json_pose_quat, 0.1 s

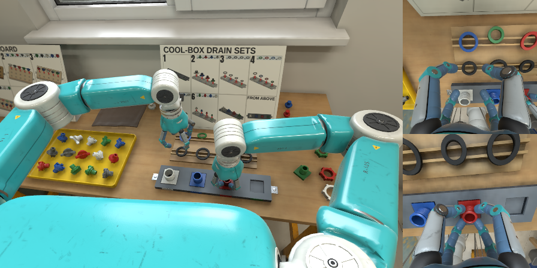R 327 -152 39, 3 0 -100, -81 -59 -2, 26, tips 0 -20 122, 20 0 122, 0 19 122, -19 0 122. L 444 6 85, 0 0 -100, 63 -77 0, 61, tips 0 37 123, 37 0 123, 0 -37 123, -37 0 123. Base. Camera 33 -142 630, 62 11 -78, 8 -99 -8
{"right": {"position": [0.327, -0.152, 0.039], "rotation": [0.008, -0.892, 0.452, -0.011], "gripper": 0.026, "thumb": [0.000, -0.020, 0.122], "index": [0.020, 0.000, 0.122], "middle": [0.000, 0.019, 0.122], "ring": [-0.019, 0.000, 0.122]}, "left": {"position": [0.444, 0.006, 0.085], "rotation": [0.001, 0.942, 0.336, -0.002], "gripper": 0.061, "thumb": [0.000, 0.037, 0.123], "index": [0.037, 0.000, 0.123], "middle": [0.000, -0.037, 0.123], "ring": [-0.037, 0.000, 0.123]}, "base": [0.000, 0.000, 0.000]}

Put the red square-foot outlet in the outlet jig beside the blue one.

{"right": {"position": [0.327, -0.153, 0.062], "rotation": [0.008, -0.892, 0.452, -0.012], "gripper": 0.044, "thumb": [0.000, -0.030, 0.123], "index": [0.030, 0.000, 0.123], "middle": [0.000, 0.029, 0.123], "ring": [-0.030, 0.000, 0.123]}, "left": {"position": [0.441, -0.014, 0.077], "middle": [0.000, -0.038, 0.123]}}
